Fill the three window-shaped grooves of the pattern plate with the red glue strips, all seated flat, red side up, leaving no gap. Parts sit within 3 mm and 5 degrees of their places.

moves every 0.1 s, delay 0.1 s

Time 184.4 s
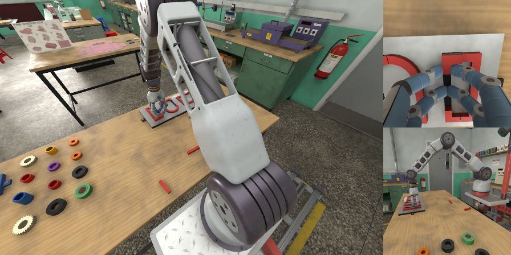C547 R450632408500600499420499440008t518488646i518512646m482505645r482494645e484507347 E464547

R500503500
hold
hold
R500500500
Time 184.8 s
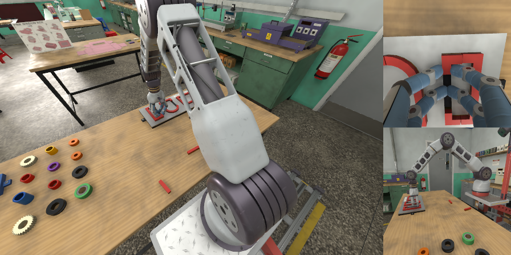C547 R450633408500600498420499440008t518488646i518512646m482505645r482494645e484508348 E464547

hold
Rt500509496i500488495m500490495r500511495
R500501500t500503499i500496499m500496499r500504499
Rt500499500i500501500m500501500r500499500
hold
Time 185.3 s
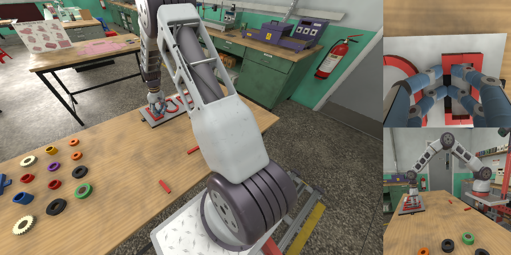C547 R450633408500600499420499440010t518487646i518513647m482506646r482493646e484508348 E464547

Rt500499500i500501500
Rt500499500i500501500m500501500r500499500
Rt500497500i500503500m500503500r500497500
R499499501t500492500i500507500m500509500r500491500
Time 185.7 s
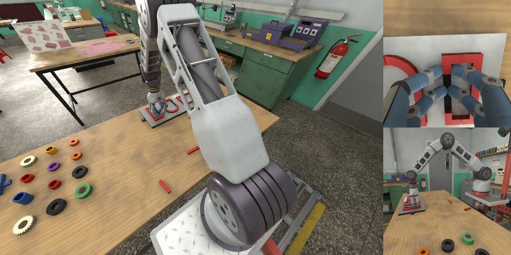C547 R450633408500600499420499440012t518486646i518514646m482508646r482492646e484508348 E464547

R499496502t500487500i500512500m500514501r500487501
R499490501t500488500i500511500m500515501r500485501
R500484501t500495500i500506500
R500476500m500506500
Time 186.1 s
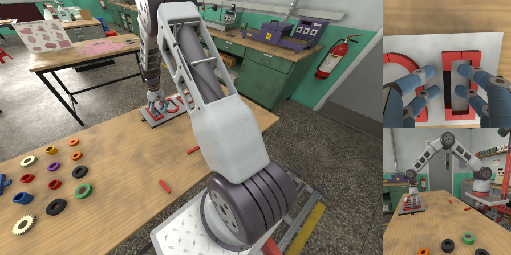C547 R449629409500600499420499440037t518473646i518525647m482523647r482477647e485506346 E464547

R500472500t500502500
R499477500
R500488501
R500495500
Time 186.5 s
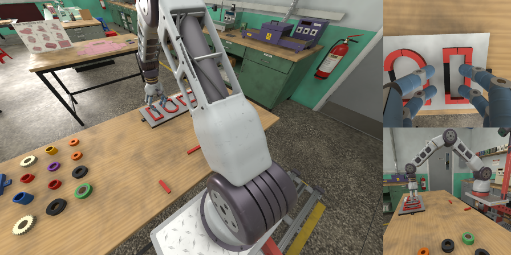C547 R449620409500600499420499440035t518475646i518526647m482525647r482475647e487501343 E464547

hold
hold
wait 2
B500497500
B500489500
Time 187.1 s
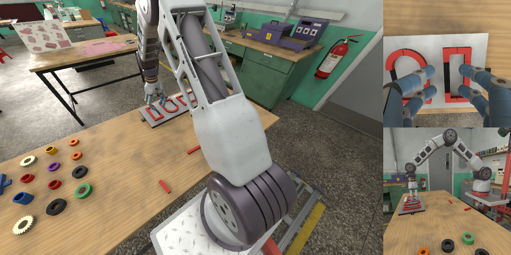C547 R449619409500600499420499440035t518475646i518526647m482525647r482475647e487501343 E464547

B501477500
B501465499
B500455499
B501446500
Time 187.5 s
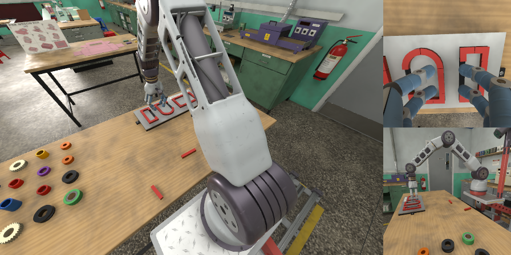C547 R449619409500600499420499440035t518475646i518526647m482525647r482475647e487501343 E464547

B502440500
B501436499
B501435499
B502435500
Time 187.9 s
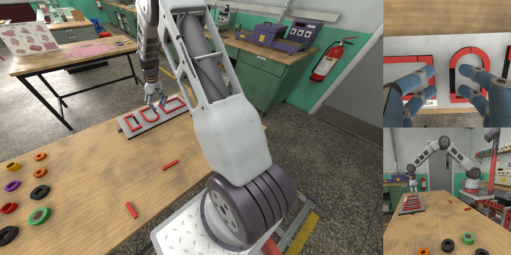C547 R449619409500600499420499440035t518475646i518526647m482525647r482475647e487501343 E464547

B501439500
B501444500
B501452499
B501461499
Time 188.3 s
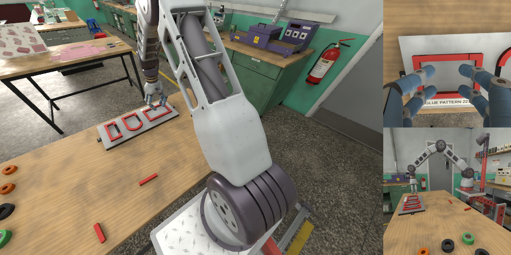C547 R449620409500600498420499440035t518475646i518526647m482525647r482475647e487501343 E464547

B501472500
B500484500
hold
hold
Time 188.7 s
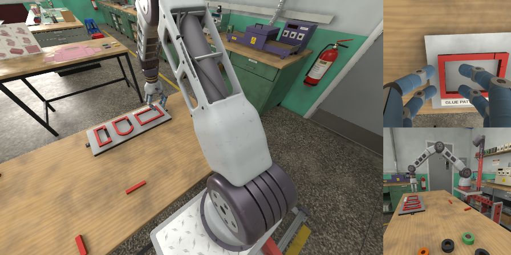C547 R449620409500600498420499440035t518475646i518526647m482525647r482475647e487501343 E464547

R500500500
hold
hold
E506501
E527504
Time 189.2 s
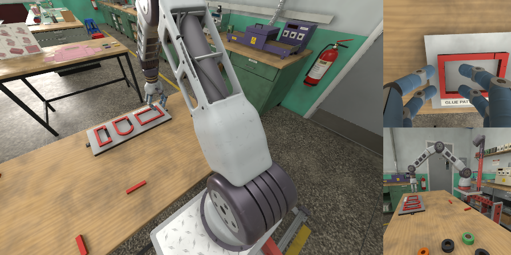C547 R450620409500600499419499441035t518475646i518526647m482525647r482475647e487501343 E464547

E559509
E590514
E608517
E607517
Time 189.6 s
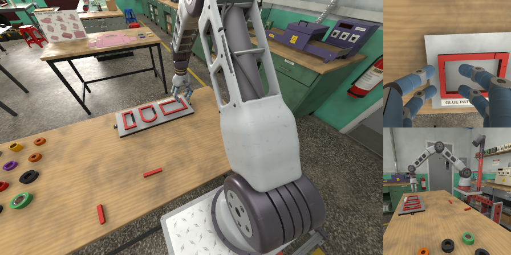C550 R508619416499600499405499469035t518475646i518526647m482525647r482475647e523500342 E482550

E585514
E552508
hold
hold
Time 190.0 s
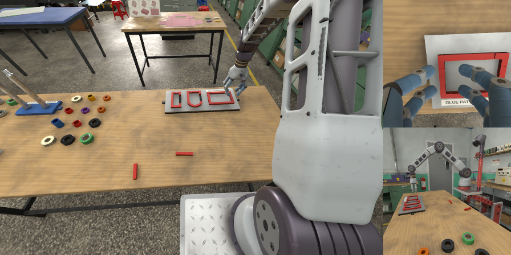C553 R560618406499600499400499497035t518475646i518526647m482525647r482475647e553500331 E499553

hold
hold
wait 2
R496500497
R490500492
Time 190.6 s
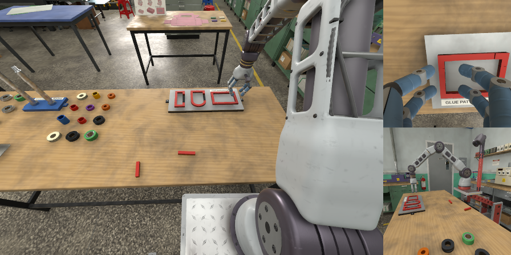C553 R561618405499600499400499498035t518475646i518526647m482525647r482475647e554499330 E500553

R478499481500499500500
R466499470500498500500
R457500463
R454500460500498500500
